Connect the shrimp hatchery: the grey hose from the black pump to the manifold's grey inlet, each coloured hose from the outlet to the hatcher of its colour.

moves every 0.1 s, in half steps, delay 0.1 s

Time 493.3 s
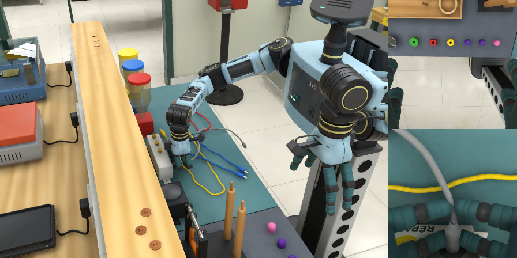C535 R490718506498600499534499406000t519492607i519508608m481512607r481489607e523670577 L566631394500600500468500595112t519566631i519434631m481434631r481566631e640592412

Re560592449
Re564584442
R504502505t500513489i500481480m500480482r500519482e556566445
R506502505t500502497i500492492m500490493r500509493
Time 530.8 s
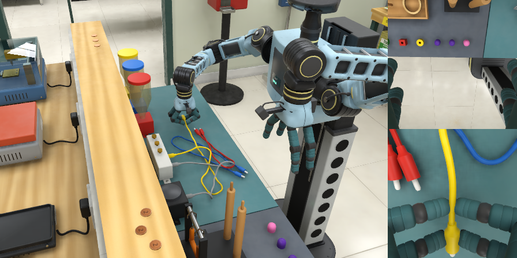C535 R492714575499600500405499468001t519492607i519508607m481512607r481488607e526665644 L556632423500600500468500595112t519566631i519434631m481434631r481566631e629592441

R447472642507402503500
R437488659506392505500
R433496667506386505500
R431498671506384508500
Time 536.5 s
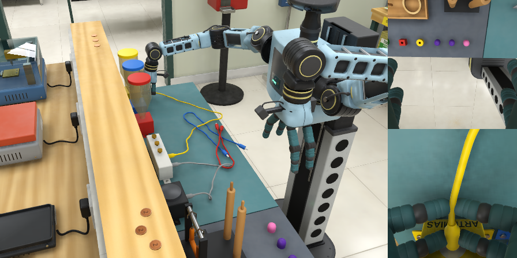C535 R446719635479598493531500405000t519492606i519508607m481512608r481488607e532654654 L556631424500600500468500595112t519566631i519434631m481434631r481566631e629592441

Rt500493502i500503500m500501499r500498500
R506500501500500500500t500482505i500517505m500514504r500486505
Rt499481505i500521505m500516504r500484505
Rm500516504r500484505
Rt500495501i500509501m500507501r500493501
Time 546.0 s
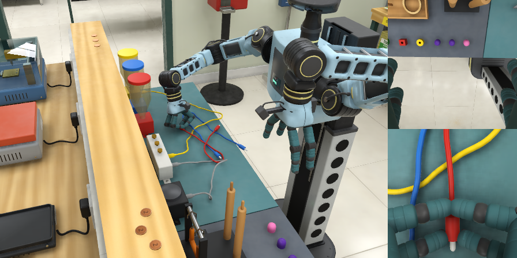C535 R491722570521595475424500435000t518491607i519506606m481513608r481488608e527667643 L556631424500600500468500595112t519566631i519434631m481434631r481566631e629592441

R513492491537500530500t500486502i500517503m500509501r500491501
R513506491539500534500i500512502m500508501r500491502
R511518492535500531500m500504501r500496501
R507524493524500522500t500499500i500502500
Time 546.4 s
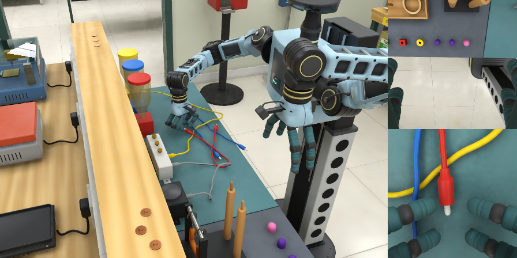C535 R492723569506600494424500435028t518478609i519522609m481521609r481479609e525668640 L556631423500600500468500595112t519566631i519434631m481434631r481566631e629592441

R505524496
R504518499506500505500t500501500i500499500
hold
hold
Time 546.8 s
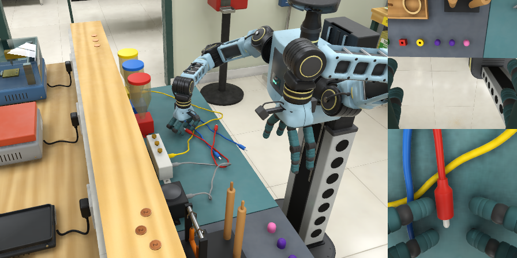C535 R492725569500600500424500435027t518478609i519522609m481522609r481479609e524669638 L556631423500600500468500595112t519566631i519434631m481434631r481566631e629592441

R501508502
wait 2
R507502500500498500500t500502501i500498501m500498501r500501501
R512500496500496500500t500502500i500497499m500497499r500503499
R520498490500494500500t500504497i500493496m500493496r500507496
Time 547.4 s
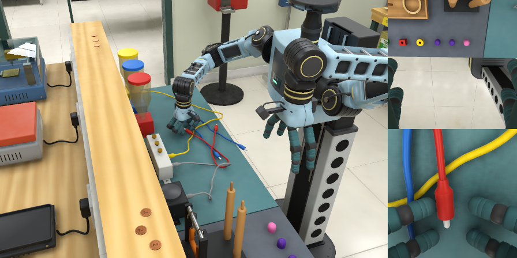C535 R493725568500600500424500435025t518479609i519521609m481521609r481479609e524669638 L556632423500600500468500595112t519566631i519434631m481434631r481566631e629592441

R528498485500492500500t500507496i500489494m500489494r500511494
R534498478t500499501i500501501m500501501r500499501
R536498471
R528500475t500496503
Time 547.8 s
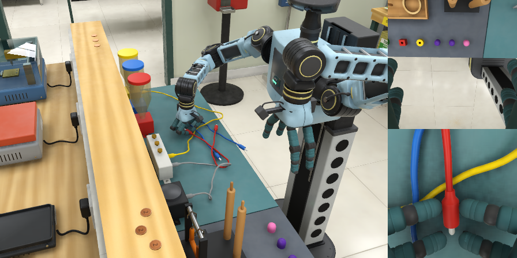C535 R496725566500600500427500432016t518483607i519515606m481515606r481485606e524671637 L556631423500600500468500595112t519566631i519434631m481434631r481566631e629592441

R520500483
Rt500498502
hold
hold
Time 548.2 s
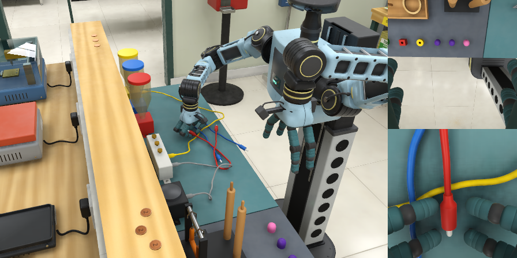C535 R499725563500600500427500432023t518480609i519519609m481519609r481481609e524671636 L556631423500600500468500595112t519566631i519434631m481434631r481566631e629592441

R501500502
Rt501499501
hold
R501500502
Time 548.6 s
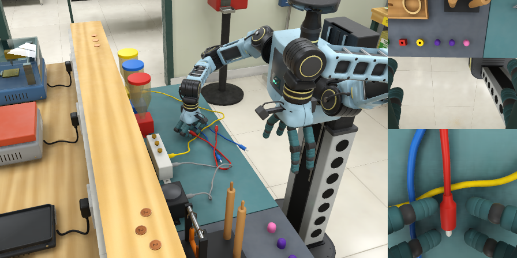C535 R499725563500600500427500432023t519480609i519519609m481519609r481481609e524671636 L556631423500600500468500595112t519566631i519434631m481434631r481566631e629592441

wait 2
R504494499
R508484497500502500500
R518482487500506500500
R530486476500512500500t499500500
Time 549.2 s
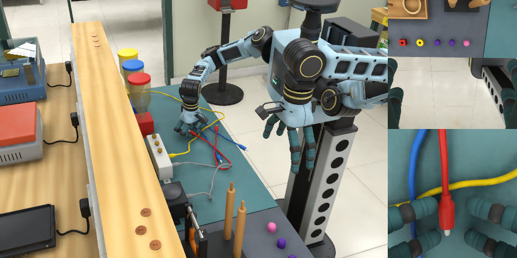C535 R500723563500600500427500432023t519479610i519519609m481519609r481481609e524671635 L556631423500600500468500595112t519566631i519434631m481434631r481566631e629592441

R530500473500512500500t500501499
R526514478500510500500t500501499
R517520485
R508522494
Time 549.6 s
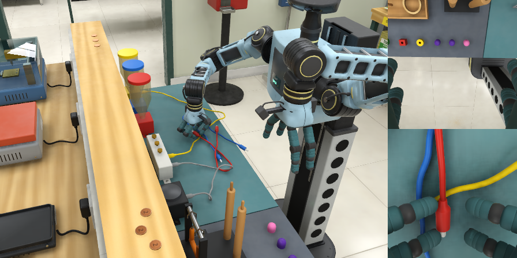C535 R504723559500600500423500436023t519480609i519519609m481519609r481481609e523674632 L556631423500600500468500595112t519566631i519434631m481434631r481566631e629592441

hold
R503510500i500501501r500499501
hold
hold
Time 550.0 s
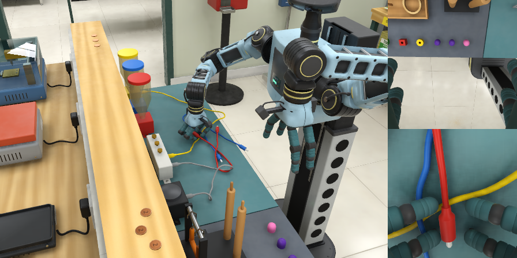C535 R504725558500600500422500437022t519480609i519519607m481519609r481481609e524674632 L556631424500600500468500595112t519566631i519434631m481434631r481566631e629592441

Rt499500501i500502503
R504504502495500496500
R507498503481500484500i500502504
R507492503466498473500
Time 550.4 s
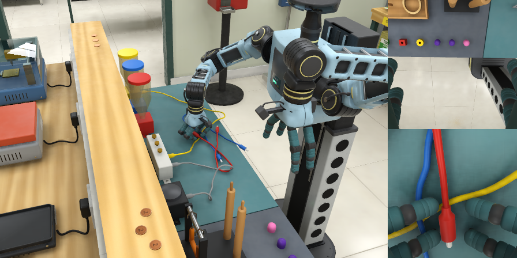C535 R505725558502600497422500437022t518481609i519519608m481519609r481481609e524674633 L556632423500600500468500595112t519566631i519434631m481434631r481566631e629592441

R508488504457494464500i500502503
R508486501458490466500i500501501
R512490496468492476500i500500499
R516494488
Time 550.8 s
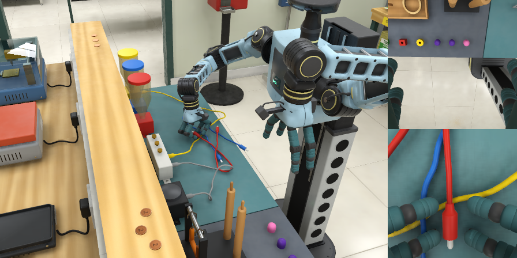C535 R506723558520595478425500434024t518480610i519521611m481519609r481481609e527672640 L556631423500600500468500595112t519566631i519434631m481434631r481566631e629592441

R517496485491498494500i500499498r500499501
R515498484t501500499i500499499
hold
Rr500499501
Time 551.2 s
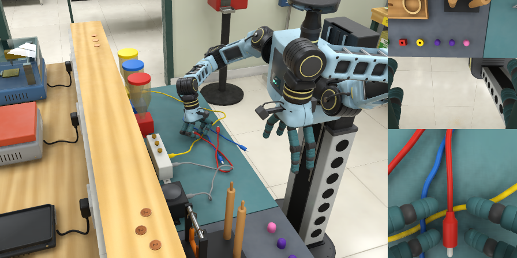C535 R509723555523594474425500433023t519481609i519520609m481519609r481480609e528673639 L556631423500600500468500595112t519566631i519434631m481434631r481566631e629592441

R502500499500500500500
R503500500
Rr500499500
hold
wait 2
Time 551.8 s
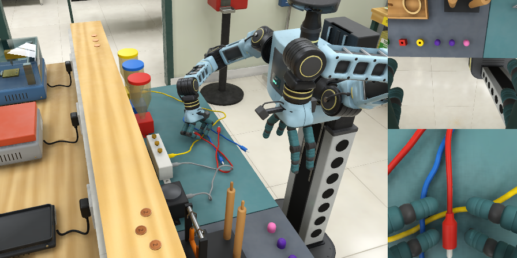C535 R509723555523594475425500433023t519481609i519520609m481519609r481480609e528673639 L556631423500600500468500595112t519566631i519434631m481434631r481566631e629592441

R501500502
Rr500501500
R502502503
hold
hold
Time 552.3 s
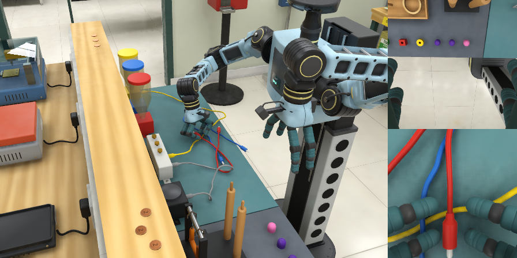C535 R509723555523594475425500433023t519481609i519520609m481519609r481480609e528673639 L556631423500600500468500595112t519566631i519434631m481434631r481566631e629592441

R501500502
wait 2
R502502499507500507500r500499500
R506506495520500518500
R506508495530500528500
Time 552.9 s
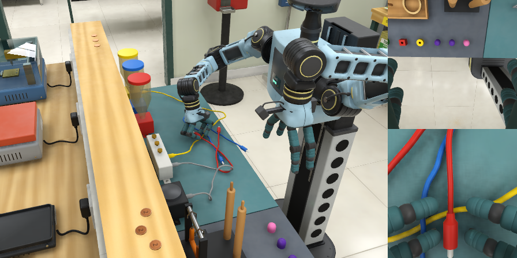C535 R509723555520595478425500433023t519481609i519520609m481519609r481480609e527673638 L556631424500600500468500595112t519566631i519434631m481434631r481566631e629592441

R506510498537500535500r500499501
R504512499535500531500
R503512500529500526500
R500510500517500517500
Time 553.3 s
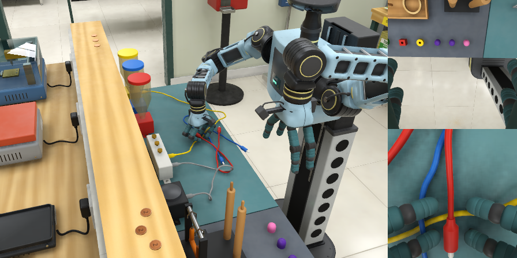C535 R509725556504600496426500433023t519481609i519520609m481519609r481480608e524675632 L556631423500600500468500595112t519566631i519434631m481434631r481566631e629592441

R500508500510500510500
Rt499500501m500501501
Rr500500502
hold
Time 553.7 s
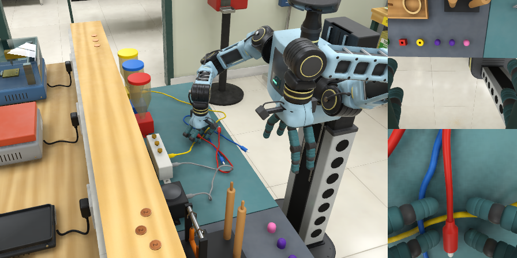C535 R509725556500600500426500433022t518481609i519519609m481519609r481480609e523676630 L556631423500600500468500595112t519566631i519434631m481434631r481566631e629592441

Rt500499501
Rt500502501i500498500m500498500r500502501
Rt501504500i500495500m500495500r500505500
Rt501505500
Rt500505500i500495500m500495500r500505500
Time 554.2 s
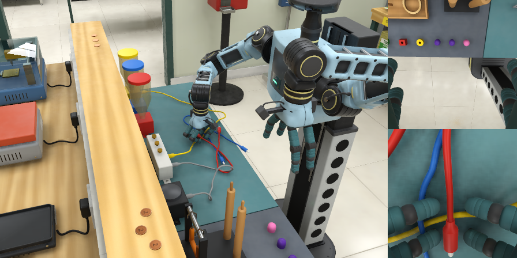C535 R509725556500600500426500433017t518484609i519517609m481517609r481482609e523676630 L556631423500600500468500595112t519566631i519434631m481434631r481566631e629592441

Rt500504501i500496501m500496501r500504501
Rt500504501i500496501m500496501r500504501
Rt500504501i500496501m500501501r500499501
Rt500505500i500495500
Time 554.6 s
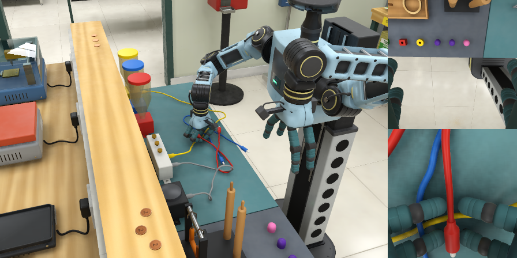C535 R509725555500600500426500433005t519489609i519511609m481513609r481486609e523676630 L556631423500600500468500595112t519566631i519434631m481434631r481566631e629592441

Rt500505500i500495500
Rt500505500i500495500m500501500
Rt500504497i500493496m500492496r500507496
Rt500510491i500484486m500483487r500517487
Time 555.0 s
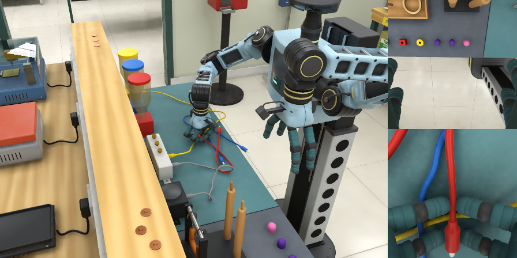C535 R509725555500600500426500433002t519491610i519510610m481515609r481485609e523676630 L556631423500600500468500595112t519566631i519434631m481434631r481566631e629592441

Rt500515484i500477476m500477478r500523478
R502498503t500516485i500477476m500478478
R502484503
R502464503r500521480
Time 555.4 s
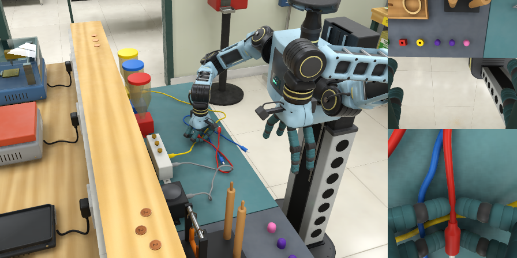C535 R509725555500600500426500433001t519492608i519509608m481511608r481488607e523676630 L556632423500600500468500595112t519566631i519434631m481434631r481566631e629592441

R501442504500498500500
R489428515501482502500
R473424532502462503500
R457438550505438504500
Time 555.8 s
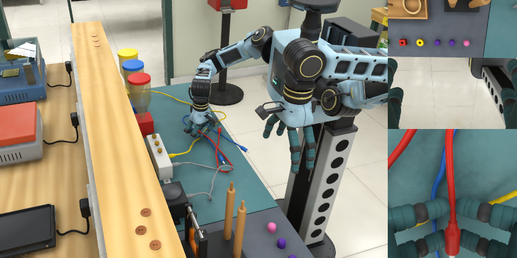C535 R507715557499600500430499428001t519492608i519509608m481511608r481488607e522672631 L556631423500600500468500595112t519566631i519434631m481434631r481566631e629592441

R442460567505420506500
R433480575506408508500
R427492580505404511500
R424498579504402512500
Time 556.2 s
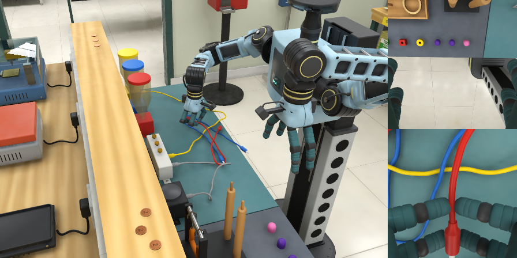C535 R499711566496600501462499407001t519492608i519509608m481511608r481488607e522664639 L556631423500600500468500595112t519566631i519434631m481434631r481566631e629592441

R420504580503402510500
R418516571503410510500
R417532560501420509500
R429542539500442507500
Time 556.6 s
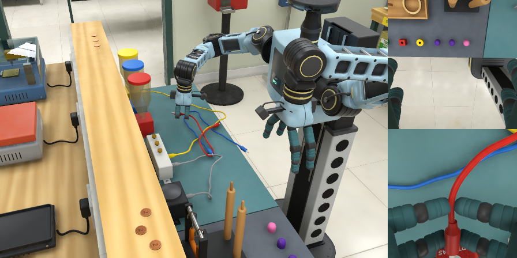C535 R487712577490600499512500401001t519492608i519509608m481511608r481488607e526659647 L556631423500600500468500595112t519566631i519434631m481434631r481566631e629592441

R446546521499464506500
R467538509
hold
hold
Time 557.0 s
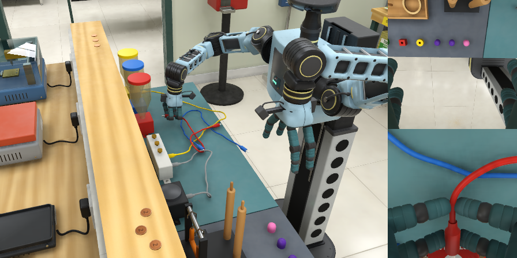C535 R478718581489599496531500405001t519492608i519509608m481511608r481488607e526660647 L556631423500600500468500595112t519566631i519434631m481434631r481566631e629592441

hold
hold
hold
R492502496
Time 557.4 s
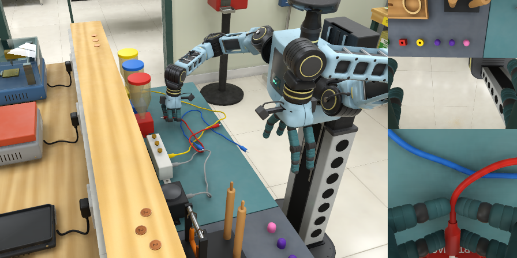C535 R478719581488599496532500405001t519492608i519509608m481511608r481488607e526660646 L556631423500600500468500595112t519566631i519434631m481434631r481566631e629592441

R483504493499498498500
R475508489499496498500
R469508488
R469506488500496500500
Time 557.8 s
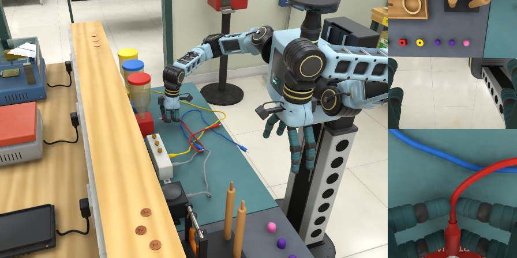C535 R475720579489599496533500405001t519492608i519509608m481511608r481488607e524661644 L556631423500600500468500595112t519566631i519434631m481434631r481566631e629592441

R470502489
R471500491500498503500
R475498493497500507500
R478498494493500515500
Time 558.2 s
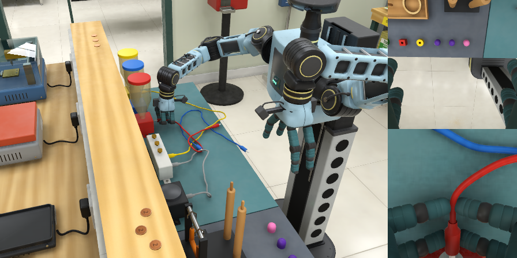C535 R470721577489599496534500406001t519492608i519509608m481511608r481488607e522663641 L556631423500600500468500595112t519566631i519434631m481434631r481566631e629592441

R479498495492500523500
R483498497492500526500
R484494495492500523500
R484492495495500516500
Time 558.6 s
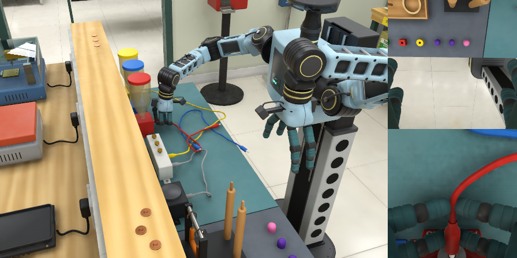C535 R467721577479597492534500406001t519492608i519509608m481511608r481488608e524663643 L556631424500600500468500595112t519566631i519434631m481434631r481566631e629592441

R484490495
R479488495500500500500r500521479e486494488
R475486493503500490500
R471486491503500488500
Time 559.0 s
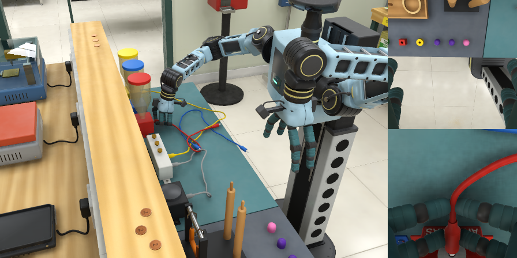C535 R466721576476597491533500406001t519492608i519509608m481512608r481488608e524662642 L556631424500600500468500595112t519566631i519434631m481434631r481566631e629592441

R473490490
hold
R477490492
hold
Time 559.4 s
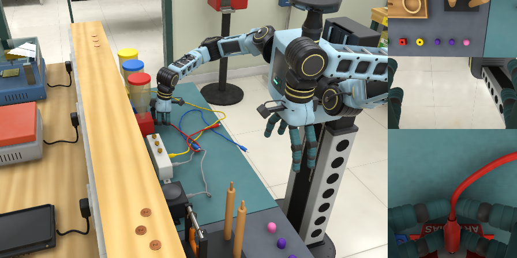C535 R466721576480598493533500406001t519492608i519509608m481511608r481488608e522663640 L557631424500600500468500595112t519566631i519434631m481434631r481566631e629592441

hold
hold
hold
R474492492t500518482i500475471m500476472r500524472
